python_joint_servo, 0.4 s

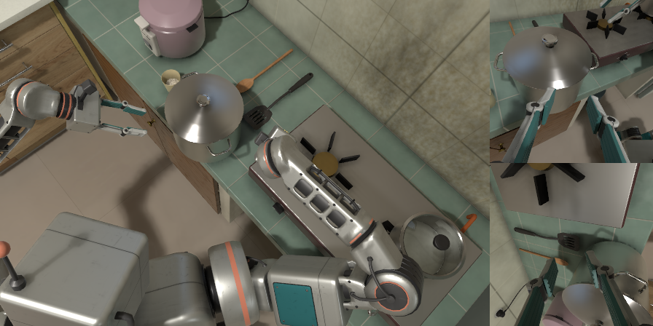R joints 52 129 -2 131 -92 82 150, 472 -468 257, 49 -17 -85, -54 71 -45, 46. L joints 119 13 -67 78 -89 85 -55, 606 -123 283, -9 -76 -64, -99 14 -2, 51. Torso joints 138. Camera 111 -254 1195, 31 -12 -94, -26 -96 4
right.servo_j([0.900, 2.259, -0.039, 2.293, -1.602, 1.430, 2.610])
right.gripper.move(0.046)
left.servo_j([2.078, 0.224, -1.162, 1.362, -1.550, 1.481, -0.954])
left.gripper.move(0.051)
torso.move(0.138)

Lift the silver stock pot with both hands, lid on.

right.servo_j([0.954, 2.210, -0.057, 2.403, -1.661, 1.337, 2.415])
right.gripper.move(0.026)
left.servo_j([1.872, 0.158, -1.043, 1.189, -1.522, 1.176, -0.562])
left.gripper.move(0.032)
